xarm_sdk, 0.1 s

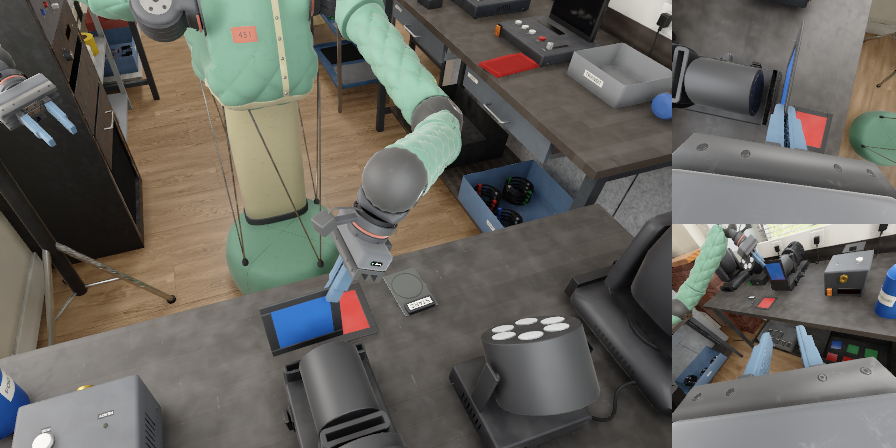R 533 -464 287, 76 54 -38, 54 -83 -10, 34. L 989 -61 200, 11 -47 -88, -99 0 -12, 3. Camera 1395 -175 788, -67 20 -72, 30 95 -2
right.set_servo_cartesian([532.9, -464.3, 286.7, -165.6, -67.2, 19.6])
right.set_gripper_position(265)
left.set_servo_cartesian([988.8, -60.9, 200.3, -172.1, -27.8, -93.5])
left.set_gripper_position(25)

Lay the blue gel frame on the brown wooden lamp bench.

right.set_servo_cartesian([532.6, -464.2, 286.8, -165.6, -67.2, 19.7])
left.set_servo_cartesian([947.2, -89.4, 186.7, -163.0, -25.2, -97.1])
left.set_gripper_position(0)
